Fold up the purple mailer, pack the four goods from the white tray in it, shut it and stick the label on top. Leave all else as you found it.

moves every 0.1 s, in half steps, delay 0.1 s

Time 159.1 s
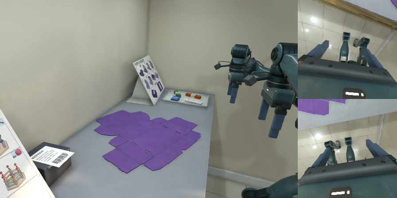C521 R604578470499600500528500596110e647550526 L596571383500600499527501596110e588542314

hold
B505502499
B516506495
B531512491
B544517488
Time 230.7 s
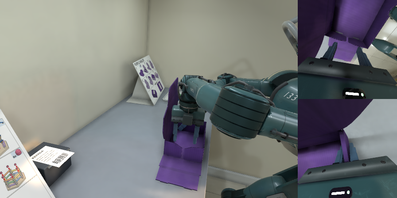C521 R546619468447584515530501596014e615572523 L540601407501600500599499484061e545538335

R495526503 L500498435500434500500
L493502440498432501500
L484508448497432499500e519498454
L477512456497432499500e517498464
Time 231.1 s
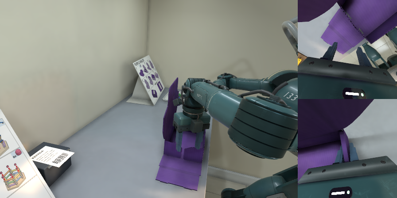C521 R546619468447583515529501596014e615572523 L540601394500600500595500531061e549538322

L472514460500432500500e516500467
L470514464500432500500e512508471
L470514464498432501500e511508474
L472516465498434501500e512506476
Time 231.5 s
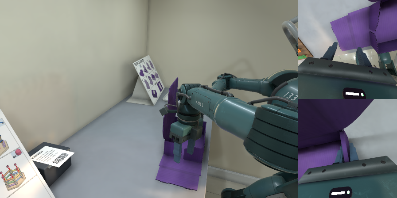C521 R546619468447583516529501596014e615572523 L535603385501600500568499573061e553539314

L473514467498440501500
L478510475500454500500
L484508483500468500500
L492504493500484500500
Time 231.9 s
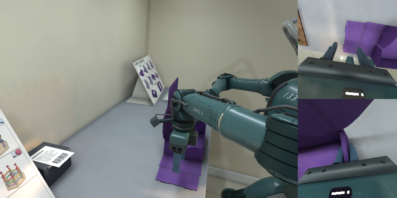C521 R546619468447583516529501596014e615572523 L530605379501600500535500594061e555540310

hold
hold
hold
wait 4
L492526489499500498460
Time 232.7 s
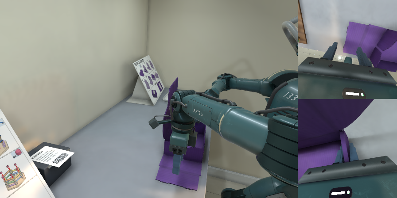C521 R546619468447583516529501596014e615572523 L530605378500600500531500595061e555540309

L487552475499500498460
L486566473500500500460
L490564481500500500460
L493556490500500500462
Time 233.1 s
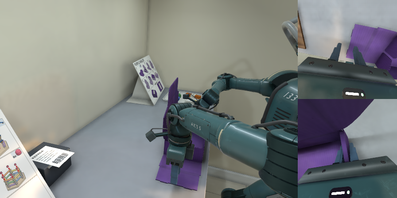C521 R546619468447583516529501596014e615572523 L528615374501600500531500595033e556544307

L497544499
L500528509
L504512516e493492513
L503504519e492490515
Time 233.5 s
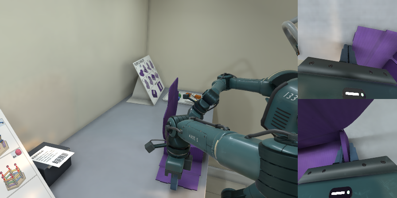C521 R546619468447583516529501596014e615572523 L528623374501600500531500595000e554547308

L502504517
L502504517
hold
hold
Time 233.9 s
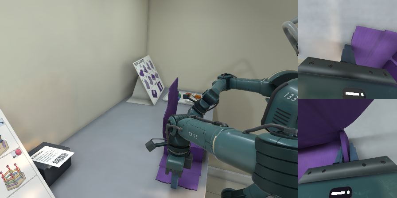C521 R546619468447583516529501596014e615572523 L528623375500600498531502595000e554547309

L502498512
L501492511
L501482511
L500472513
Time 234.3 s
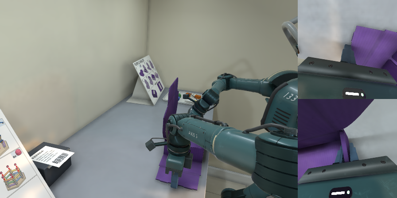C521 R546619468447583516529501596014e615572523 L528622375500600498531502595000e554546309

L503464519
L504460520
L507462526
L506470524
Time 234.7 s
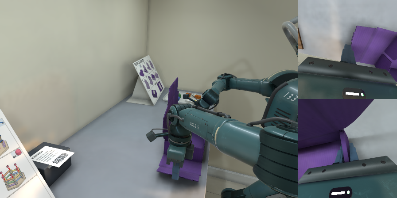C521 R546619468447583516529501596014e615572523 L529614377500600499531501595000e554544309

L499502503
L491536478
L489558474
L493558486e499520494
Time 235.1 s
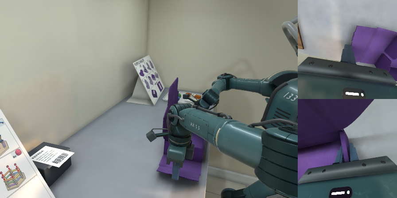C521 R546619468447583516529501596014e615572523 L528618375501600500531500595000e555546307

L498540501e496504505
L502514512e494498510
L503486514
L504468516
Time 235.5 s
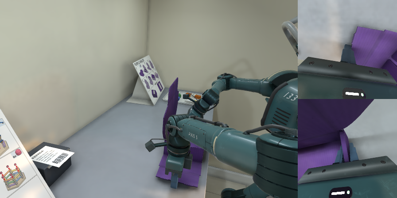C521 R546619468447583516529501596014e615572523 L528622375500600500531500595000e554547308

L506458524
L509454534
L513458545507500496500
L517468554515500494500
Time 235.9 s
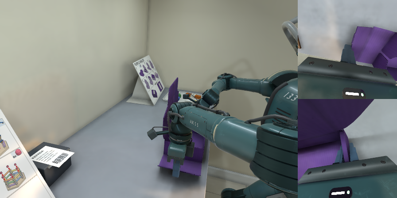C521 R546619468447583516529501596014e615572523 L530613379501600500531500595000e554544310

L517488559521500493500
L519510558520502492500e491504514
L512532541511502494500
L505544518498500501500
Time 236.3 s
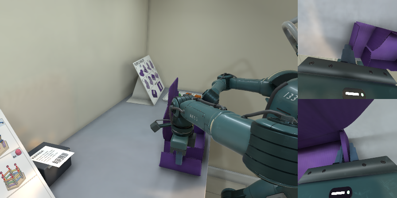C521 R546619468447583516529501596014e615572523 L533611390505599513531486594000e552543313

L497556499485500506500
L495556491477500508500
L495538496480500506500
hold
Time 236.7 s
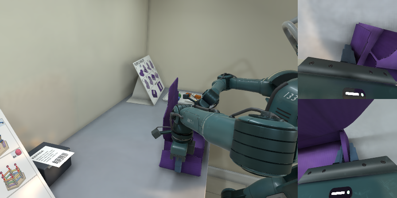C521 R546619468447583516529501596014e615572523 L533621390501600502531498595000e549545318

L501504506
L502496508
L502484512
L504474516
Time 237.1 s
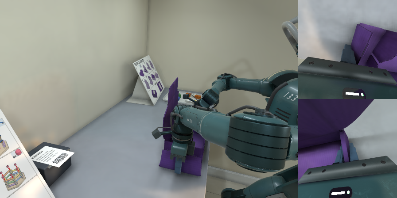C521 R546619468447583516529501596014e615572523 L533621390500600499531501595000e548544321

L507468521
L507468526
L510468531
L510470536
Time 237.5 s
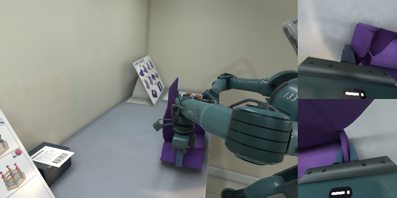C521 R546619468447583516529501596014e615572523 L534613393500600498531502595000e548541323

L512474541e497482524
L513480543e495482530
L514484544
L513488543
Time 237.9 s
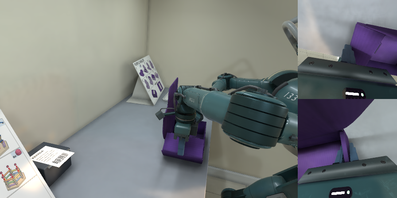C521 R546619468447583516529501596014e615572523 L536607399500600499531501595000e548537327

L511488537
L510484531
L507482526
L505480518
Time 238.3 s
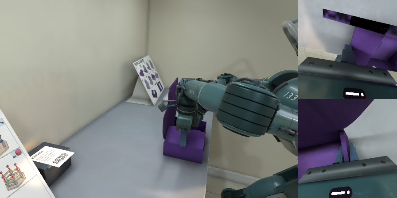C521 R546619468447583516529501596014e615572523 L538602406500600500531500595000e547535333

L500486509
hold
hold
hold
